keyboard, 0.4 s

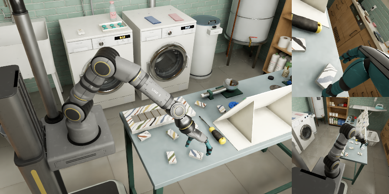R 211 776 658, 0 100 0, 91 0 -41, 76, tips 13 -5 105, 18 84 106, 3 84 105. Base. Camera 823, 0 61 79, 100 1 0

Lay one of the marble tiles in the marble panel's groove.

> d1 f26 e1 x11 thumb 0 5 0 index 0 -5 0 middle 0 -7 0
